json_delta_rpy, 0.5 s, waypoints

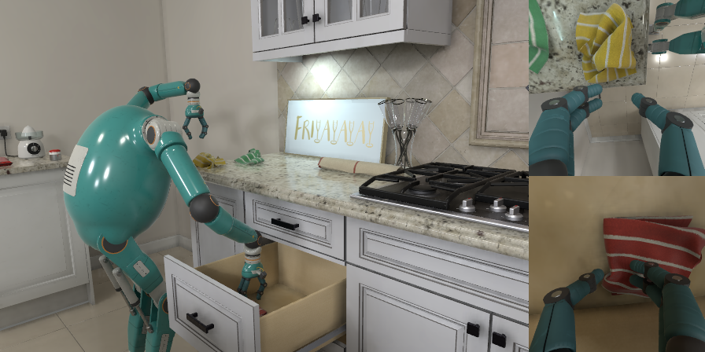R 285 -408 479, -4 0 -100, -100 0 4, 36, tips 0 -27 146, 12 26 147, -12 26 146. L 397 183 1058, 0 -1 -100, -100 8 0, 41, tips 0 30 145, 12 -28 147, -12 -29 146. Base. Camera -569 -1666 1242, 58 79 -19, 80 -60 -3

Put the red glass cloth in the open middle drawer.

{"right": {"position": {"x": -24.2, "y": 0.6, "z": 33.6}, "rotation": {"roll": -0.5, "pitch": -6.7, "yaw": -1.3}, "thumb": {"thumb_x": 0.0, "thumb_y": 0.2, "thumb_z": 0.0}, "index": {"index_x": 0.0, "index_y": 0.1, "index_z": -0.1}, "middle": {"middle_x": 0.0, "middle_y": 0.2, "middle_z": -0.1}}, "left": {"position": {"x": 0.3, "y": 0.0, "z": -0.3}, "rotation": {"roll": 0.0, "pitch": 0.1, "yaw": -0.1}, "thumb": {"thumb_x": 0.0, "thumb_y": -0.2, "thumb_z": -0.5}, "index": {"index_x": 0.0, "index_y": -0.1, "index_z": 0.0}, "middle": {"middle_x": 0.0, "middle_y": -0.1, "middle_z": -0.1}}, "base": {"forward": -0.1, "left": -0.1, "turn_left": 0.0}}
